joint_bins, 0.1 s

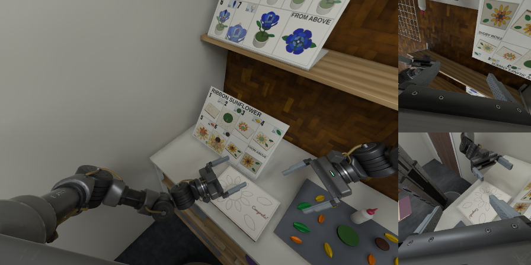R joints 97 56 -127 108 -29 37 -144, 414 -235 259, -26 73 -63, 93 36 4, 110. L joints 41 21 -107 88 48 5 -133, 487 -53 191, 55 -82 14, 83 56 0, 110. Torso joints 865. Base. Head 11 48. Camera 128 13 780, 66 12 -74, 18 -98 0

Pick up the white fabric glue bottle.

127 128 128 127 128 128 128 255 128 128 128 128 128 128 128 255 128 128 128 128 128 128
